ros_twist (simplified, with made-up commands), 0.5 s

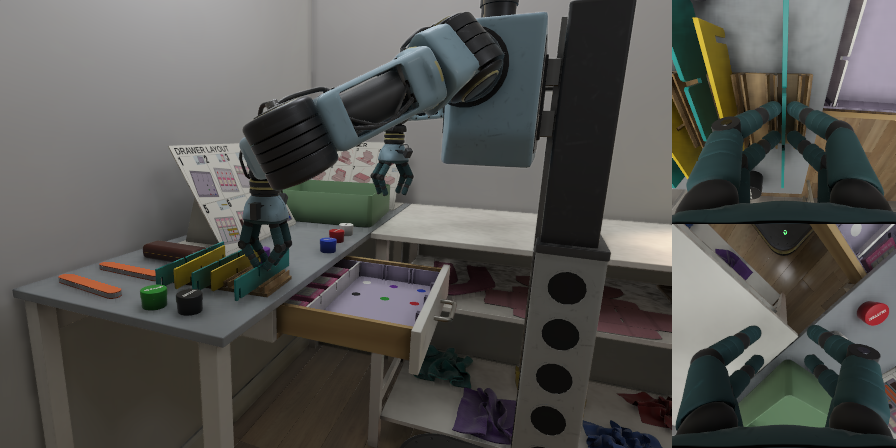R 342 -313 220, 0 0 -100, 66 75 0, 46, tips 19 -31 131, 19 32 131, -19 31 131, -19 -31 131. L 427 204 129, 0 0 -100, -99 -14 0, 5, tips 19 11 131, 19 -11 131, -19 -11 131, -19 11 131. Base. Camera -50 875 384, 42 -88 -21, -90 -44 2

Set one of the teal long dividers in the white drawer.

right_twist: {linear: {x: 0.000, y: 0.000, z: 0.000}, angular: {x: 0.00, y: 0.00, z: 0.00}}
right_gripper: {position: 0.046}
right_thumb: {thumb_x: 0.000, thumb_y: 0.000, thumb_z: 0.000}
right_index: {index_x: 0.000, index_y: 0.000, index_z: 0.000}
right_middle: {middle_x: 0.000, middle_y: 0.000, middle_z: 0.000}
right_ring: {ring_x: 0.000, ring_y: 0.000, ring_z: 0.000}
left_twist: {linear: {x: 0.000, y: 0.000, z: -0.002}, angular: {x: 0.00, y: 0.00, z: 0.00}}
left_gripper: {position: 0.000}
left_thumb: {thumb_x: 0.000, thumb_y: -0.047, thumb_z: -0.032}
left_index: {index_x: 0.000, index_y: 0.067, index_z: -0.051}
left_middle: {middle_x: 0.000, middle_y: 0.068, middle_z: -0.051}
left_ring: {ring_x: 0.000, ring_y: -0.067, ring_z: -0.050}
cmd_vel: {linear: {x: 0.000, y: 0.000}, angular: {z: 0.000}}
